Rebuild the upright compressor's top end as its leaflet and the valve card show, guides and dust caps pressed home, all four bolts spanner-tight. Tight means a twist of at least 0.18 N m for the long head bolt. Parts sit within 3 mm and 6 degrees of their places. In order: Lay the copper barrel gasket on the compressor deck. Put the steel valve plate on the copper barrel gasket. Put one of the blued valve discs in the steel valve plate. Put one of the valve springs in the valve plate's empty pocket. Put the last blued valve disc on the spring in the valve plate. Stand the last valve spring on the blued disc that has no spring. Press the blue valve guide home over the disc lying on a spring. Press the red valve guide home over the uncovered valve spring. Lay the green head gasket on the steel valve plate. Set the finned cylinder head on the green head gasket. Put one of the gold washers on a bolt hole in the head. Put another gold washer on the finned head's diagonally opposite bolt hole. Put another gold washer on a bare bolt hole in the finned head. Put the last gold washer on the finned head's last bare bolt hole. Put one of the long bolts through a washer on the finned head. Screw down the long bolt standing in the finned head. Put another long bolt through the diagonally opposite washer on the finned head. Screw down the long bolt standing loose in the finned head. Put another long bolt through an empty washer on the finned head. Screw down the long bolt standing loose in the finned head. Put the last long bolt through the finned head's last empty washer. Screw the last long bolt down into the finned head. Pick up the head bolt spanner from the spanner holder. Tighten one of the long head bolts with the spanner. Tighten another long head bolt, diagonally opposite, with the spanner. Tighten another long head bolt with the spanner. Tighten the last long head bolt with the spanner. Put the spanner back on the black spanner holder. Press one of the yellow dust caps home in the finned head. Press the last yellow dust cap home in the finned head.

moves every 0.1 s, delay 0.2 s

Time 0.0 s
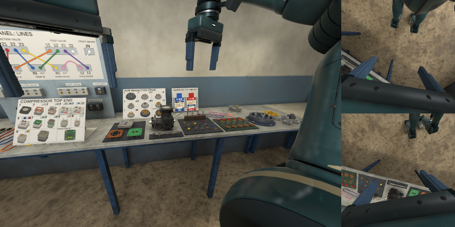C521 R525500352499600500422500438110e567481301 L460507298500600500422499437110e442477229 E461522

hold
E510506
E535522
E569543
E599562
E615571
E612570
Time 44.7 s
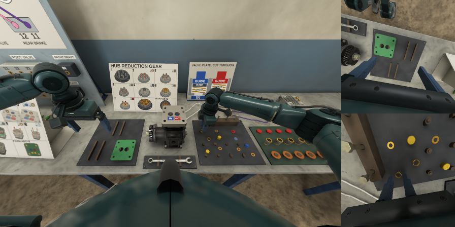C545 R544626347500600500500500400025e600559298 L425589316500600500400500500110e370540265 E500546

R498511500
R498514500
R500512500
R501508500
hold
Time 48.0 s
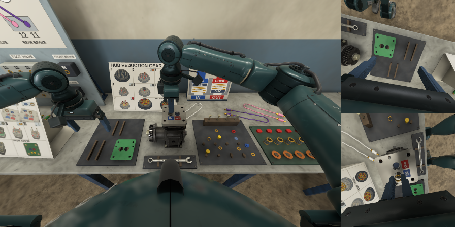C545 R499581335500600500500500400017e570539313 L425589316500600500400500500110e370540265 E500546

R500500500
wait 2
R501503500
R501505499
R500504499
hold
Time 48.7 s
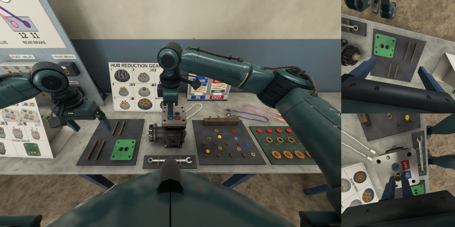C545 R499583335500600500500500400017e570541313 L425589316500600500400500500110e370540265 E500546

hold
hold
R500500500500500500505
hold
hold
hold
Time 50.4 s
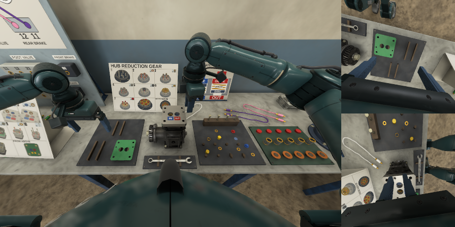C545 R522577335499600501517501401025e593539305 L425589316500600500400500500110e370540265 E500546

R550520500500488500500
R548526500500488500500
R546530499500489499500e530507471
R544532499500489499500
R544532500500489500500
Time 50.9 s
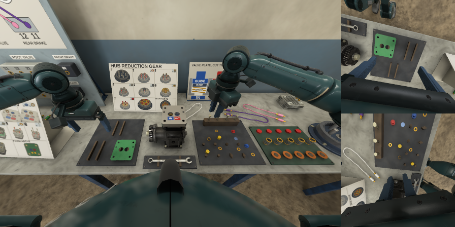C545 R549588335499600500537500407025e612544291 L425589316500600500400500500110e370540265 E500546

R544532500500489500500
R545532500500489500500
R544533500500489500500
R542534499500490500500
R535536500500492500500
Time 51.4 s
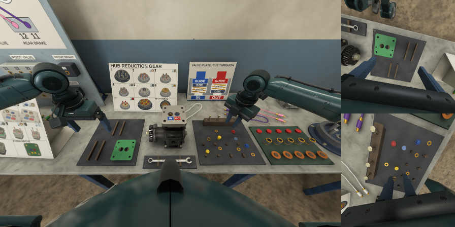C545 R570603335500600500553500416025e621547279 L425589316500600500400500500110e370540265 E500546

R526539500500494500500
R514536500501496500500
R505528499
R500515500
R499505500500500499500
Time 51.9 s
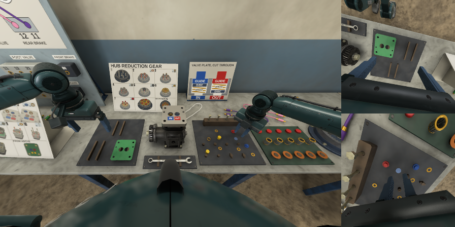C545 R587624335499600500565500424025e624552272 L425589316500600500400500500110e370540265 E500546

R499500500
hold
hold
hold
R501506500
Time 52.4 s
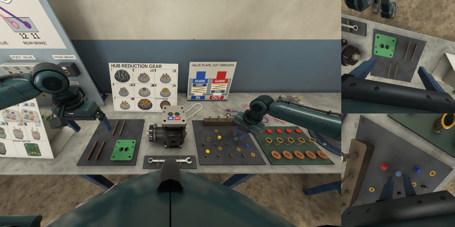C545 R587626335500600500565500424025e624553272 L425589316500600500400500500110e370540265 E500546

R502513501e498501503
R501517500
R500514500
R500509500
R500503501
hold
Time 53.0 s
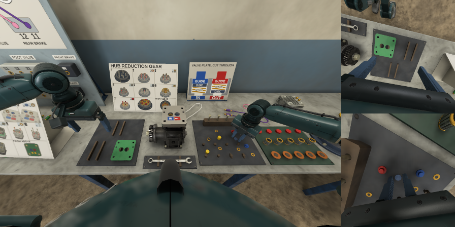C545 R587632335500600500565500424025e623554273 L425589316500600500400500500110e370540265 E500546

hold
R500501500500500500489
hold
hold
hold
hold
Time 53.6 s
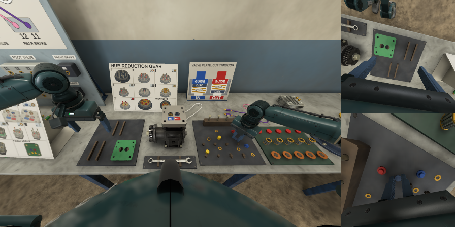C545 R587633335500600500565500424017e623554273 L425589316500600500400500500110e370540265 E500546

hold
R500490500
R499478500
R496465501
R490460500
R479459501
R469462500
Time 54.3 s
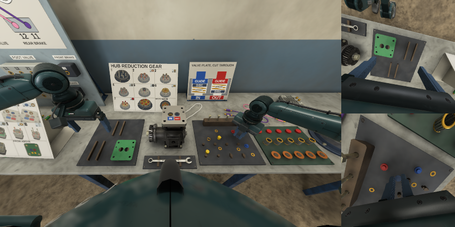C545 R586622335500600500565500424017e624551272 L425589316500600500400500500110e370540265 E500546

R461465500
R459467500e487492523
R458467501
R458467501
R457468500
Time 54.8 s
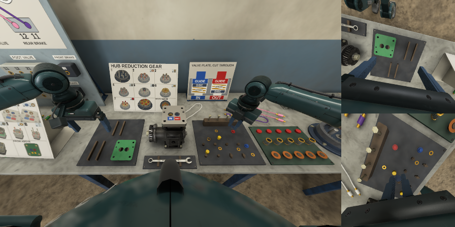C545 R570605335500600500565500424017e621548279 L425589316500600500400500500110e370540265 E500546

R458468500
R457468501
R456470501
R454474501e467487528
R452479500e465489526
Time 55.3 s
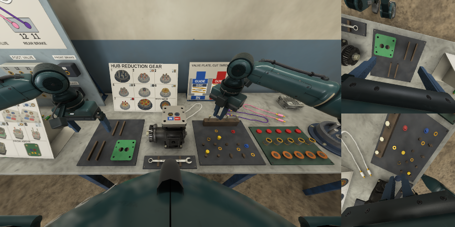C545 R545586335500600500565500424017e606543297 L425589316500600500400500500110e370540265 E500546

R449487500e461491525
R447493500
R447497501
R448499501
R452505500
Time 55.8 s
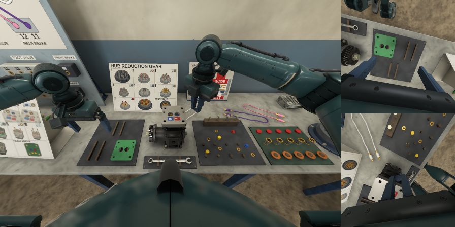C545 R519578335500600500565500424017e584538309 L425589316500600500400500500110e370540265 E500546

R459509500
R475514500
R490516500
R499512500
hold
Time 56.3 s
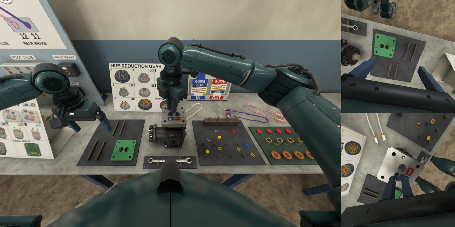C545 R499582335500600500565500424017e570541313 L425589316500600500400500500110e370540265 E500546

hold
hold
R500502500
R500503500
hold
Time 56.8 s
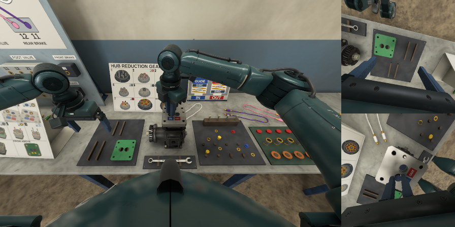C545 R499584335500600500565500424017e570541313 L425589316500600500400500500110e370540265 E500546

hold
R500500500
hold
R500500500500500500510
R500500500500500500505
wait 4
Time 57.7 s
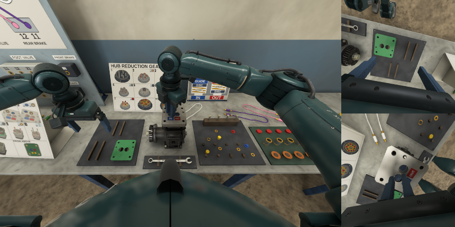C545 R499585335500600500565500424022e570542313 L425589316500600500400500500110e370540265 E500546

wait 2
R501489500
R506479500500502500503
R523480500500506500500e521488496
R541489499500511500500
R551495499500513500500
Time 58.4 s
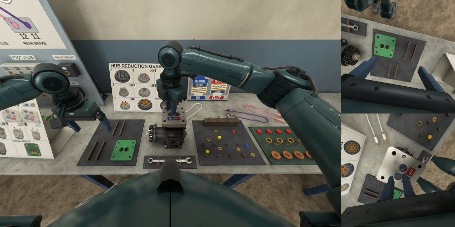C545 R500580335500600500564500423025e570540313 L425589316500600500400500500110e370540265 E500546

R553500498500514500500
R553507498499515500500
R551515498499516500500
R545526499500516500500
R537536499500516499500e530513478
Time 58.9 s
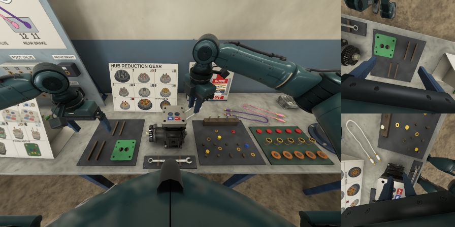C545 R527579335499600500542500409025e597541303 L425589316500600500400500500110e370540265 E500546

R529544499499516499500
R523548499499515500500
R521550499500514500500
R519550499501513500500
R515549499500510500500
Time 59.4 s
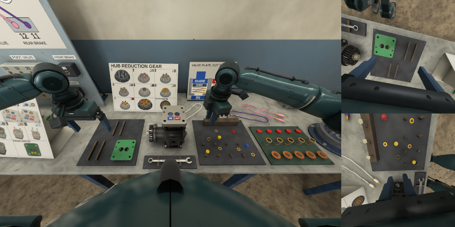C545 R544600334499600499514500401025e609550293 L425589316500600500400500500110e370540265 E500546

R510546500500507500500
R505538500
R502528500
R500515500500500500500e498503501
R500505500
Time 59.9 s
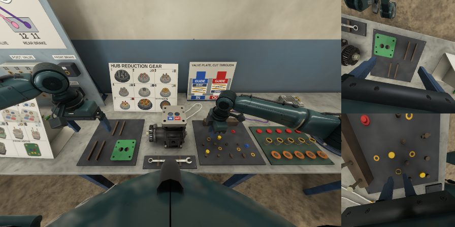C545 R550624334500600500501500400025e610559289 L425589316500600500400500500110e370540265 E500546

hold
hold
hold
hold
R500505500
R499511500
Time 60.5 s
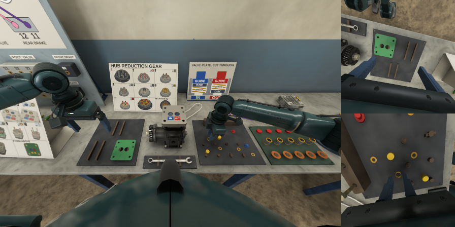C545 R550626334500600500501500400025e610558290 L425589316500600500400500500110e370540265 E500546

R499514499
R500513499
R500508500
hold
hold
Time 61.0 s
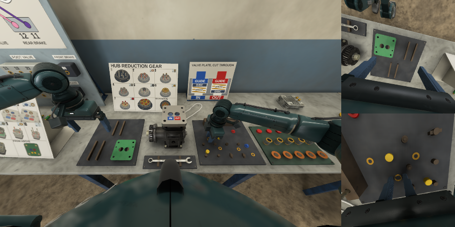C545 R550631334500600500501500400025e609560289 L425589316500600500400500500110e370540265 E500546

hold
R500500500500500500489
hold
hold
hold
hold
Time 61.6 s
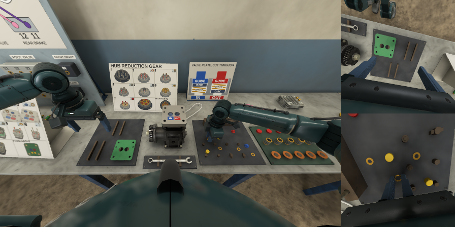C545 R550631334500600500501500400017e609561290 L425589316500600500400500500110e370540265 E500546

hold
R500489500
R500476500
R498463500
R495456500
R491451501
R487450501e495479511
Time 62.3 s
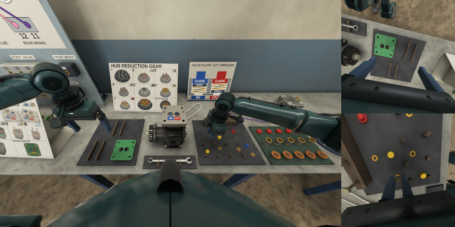C545 R549618334499600500501500400017e610556290 L425589316500600500400500500110e370540265 E500546

R483449501
R481449501
R479450501
R476452501
R467459502
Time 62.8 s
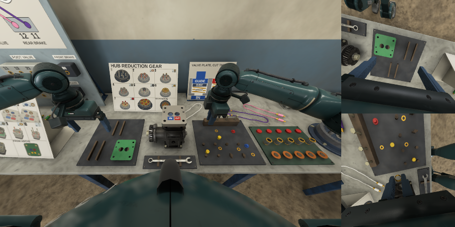C545 R540591334499600500501500400017e605545297 L425589316500600500400500500110e370540265 E500546

R458469502500501499500
R451481502e460485524
R448492502500500500500e459480520
R450502502e459486517
R457508502e466496512
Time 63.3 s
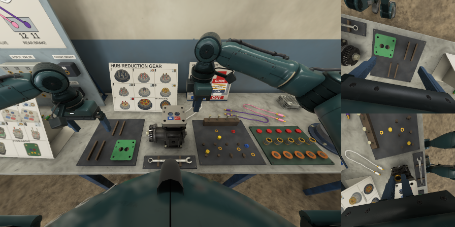C545 R518576335500600500500500400017e587536309 L425589316500600500400500500110e370540265 E500546

R474515501
R490517501
R499512500
hold
hold
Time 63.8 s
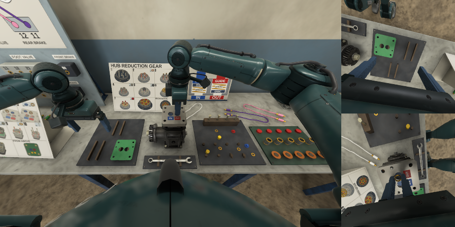C545 R506582335500600500500500400017e576537312 L425589316500600500400500500110e370540265 E500546

hold
R500503500
R500506499
R500505499
hold
hold
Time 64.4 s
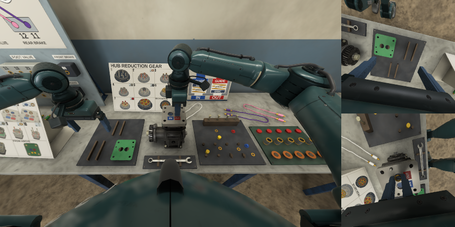C545 R506584335500600500500500400017e577538312 L425589316500600500400500500110e370540265 E500546

R500501500500500500505
hold
R500500500
hold
hold
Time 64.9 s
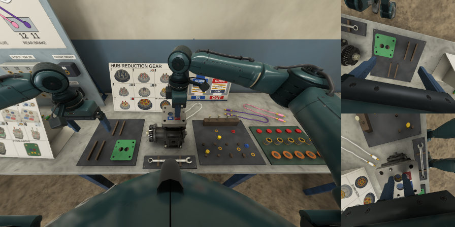C545 R506584335500600500500500400022e577538312 L425589316500600500400500500110e370540265 E500546

hold
R502489500
R506478499500500500497
R523480497
R542489495
R553498493
R555503493
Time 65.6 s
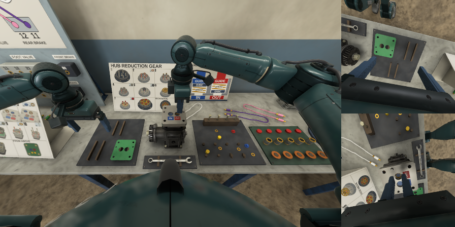C545 R512578334500600500500500400019e585536309 L425589316500600500400500500110e370540265 E500546

R554509493e546504473
R553514493e544504469
R551520493
R549525493
R547527494
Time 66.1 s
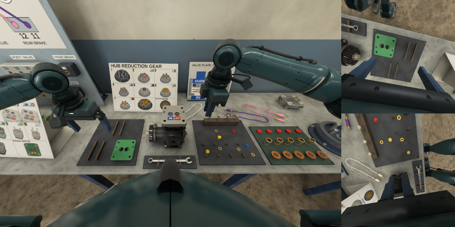C545 R541582331500600500500500400019e609539294 L425589316500600500400500500110e370540265 E500546

R547528494
R547529494
R547529494
R547528494
R547528494
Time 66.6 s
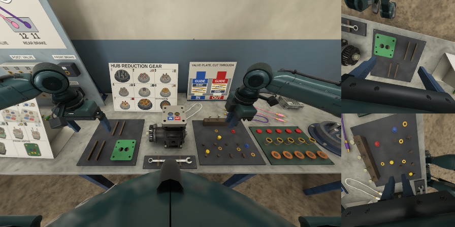C545 R566597328500600500500500400019e623544276 L425589316500600500400500500110e370540265 E500546

R547529494
R545530495
R538534495
R528538496
R515535498e500503499
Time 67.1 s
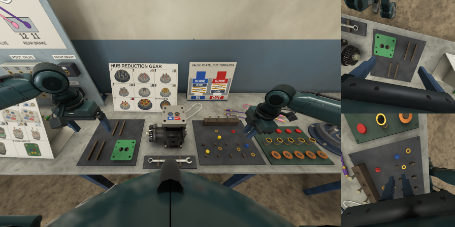C545 R590612325500600500500500400019e630545261 L425589316500600500400500500110e370540265 E500546

R505528499
R500515501
R500505500
hold
hold
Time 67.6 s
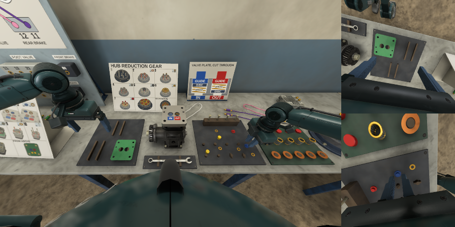C545 R596626324500600500500500400019e630547262 L425589316500600500400500500110e370540265 E500546

R501505500
R502510500
R501512500
R500510501
R500506501
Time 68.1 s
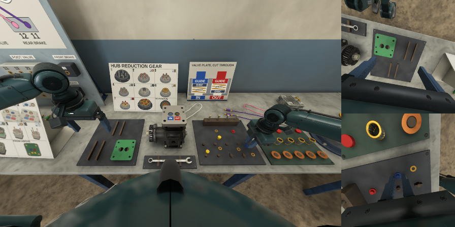C545 R596629324500600500500500400019e629548262 L425589316500600500400500500110e370540265 E500546

hold
hold
hold
R500500500500500500481
hold
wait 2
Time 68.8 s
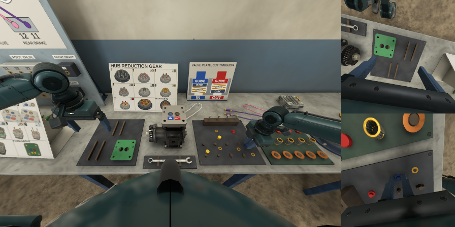C545 R596631324500600500500500400011e629548263 L425589316500600500400500500110e370540265 E500546

hold
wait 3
R500488500
R499475500
R494463501
R486458502
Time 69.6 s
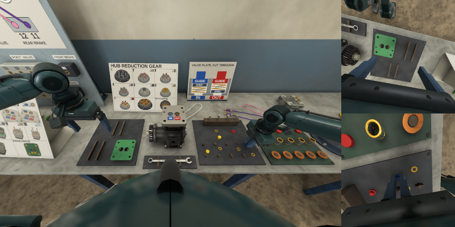C545 R596628324500600500500500400010e629548262 L425589316500600500400500500110e370540265 E500546

R474459503
R462464504
R455468505
R453469506
R453469506e484496533
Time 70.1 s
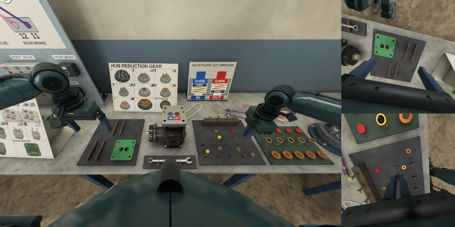C545 R583607326500600500500500400010e629544264 L425589316500600500400500500110e370540265 E500546

R453470506e482493534
R453470505e480492534
R453470505e476492535
R453469506e471492536
R452471506e469489535
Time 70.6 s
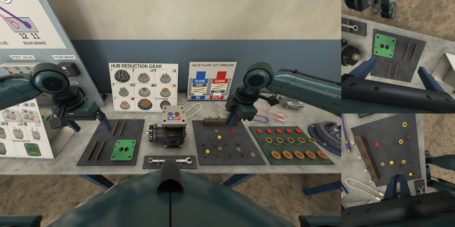C545 R559591328500600500500500400010e620542282 L425589316500600500400500500110e370540265 E500546

R450475506
R449478506
R447483507
R445490507
R444496506
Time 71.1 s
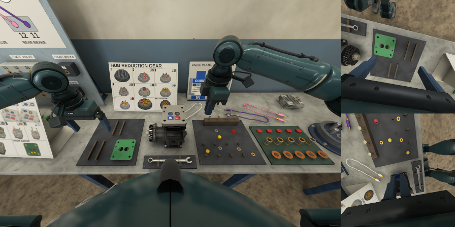C545 R529576332500600500500500400010e597536303 L425589316500600500400500500110e370540265 E500546

R444499506
R448504506e453497516
R455508506e460497511
R472514504e475504506
R489518502e491510502
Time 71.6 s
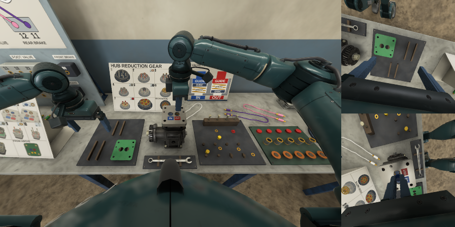C545 R502578335501600499500499400010e572535313 L425590316500600500400500500110e370540265 E500546

R499513501e500507500
hold
hold
hold
R500503499
R500507499
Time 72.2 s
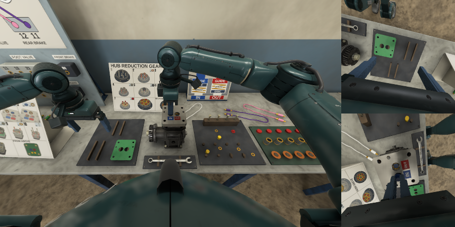C545 R499582335500600500500500400010e570537313 L425589316500600500400500500110e370540265 E500546

R500509499
R500509500
R500511500
R500514500
hold
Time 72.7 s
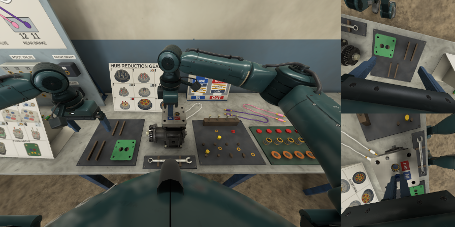C545 R499584335500600500500500400010e570538314 L425589316500600500400500500110e370540265 E500546

R500513500
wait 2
R500509500
R500505500
R500502500
R500499500
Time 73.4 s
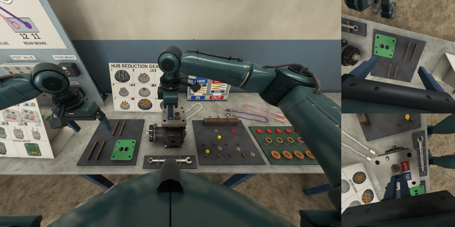C545 R499585335500600500500500400010e570538314 L425589316500600500400500500110e370540265 E500546

hold
hold
R500499500500500500510
R500499500500500500507
hold
hold
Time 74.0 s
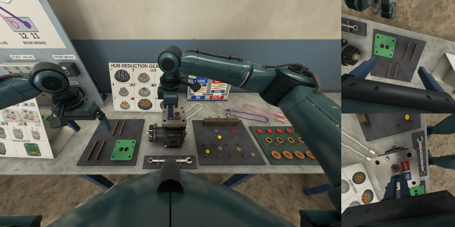C545 R499584335500600500500500400016e570538313 L425589316500600500400500500110e370540265 E500546

R500500500
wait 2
R502488500
R506478501
R523480503
R542490505
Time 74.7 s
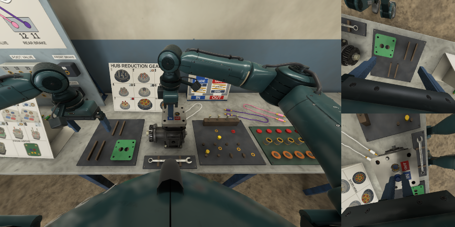C545 R499583335500600500500500400017e571537313 L425589316500600500400500500110e370540265 E500546

R554497507e545499486
R555500507e545501483
R554504506e542503481
R554509506e539506479
R553516507e537507477
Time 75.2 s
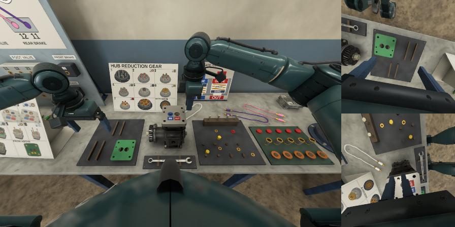C545 R522578338499600500500500400017e592537306 L425589316500600500400500500110e370540265 E500546

R551521507
R548526506
R546530505
R546532505
R545532506
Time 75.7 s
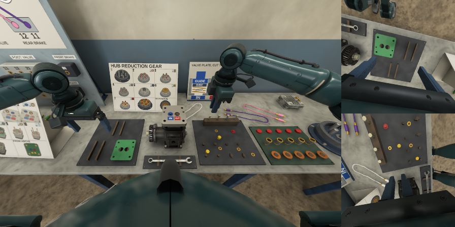C545 R549588342499600500500500400017e609541294 L425589316500600500400500500110e370540265 E500546

R545532506
R545532506
R545532506e513506482
R544533505e510506485
R536536504e506507490
